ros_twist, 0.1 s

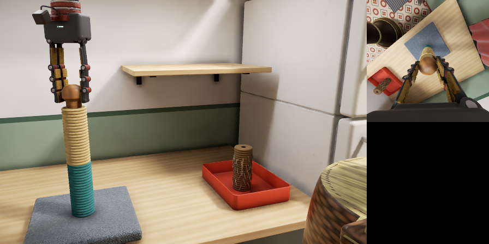R 548 487 341, 0 1 -100, 58 81 0, 47. Camera -212 513 445, 90 -36 -24, -38 -93 0

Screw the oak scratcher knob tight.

twist: {linear: {x: 0.000, y: 0.000, z: 0.000}, angular: {x: -0.02, y: -0.03, z: -1.72}}
gripper: {position: 0.038}
